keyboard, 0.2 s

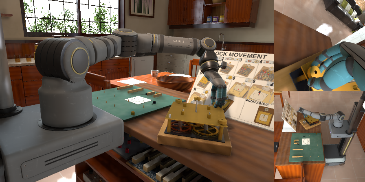R 286 223 679, 0 100 -2, 9 -2 -100, 18, tips 10 21 105, 21 53 106, 4 52 107. Base. Camera 323, 0 26 97, 100 -1 0

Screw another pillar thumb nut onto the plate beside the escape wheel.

> d1 r8 q8 z2 thumb 0 -1 0 index 0 2 1 middle 0 2 0
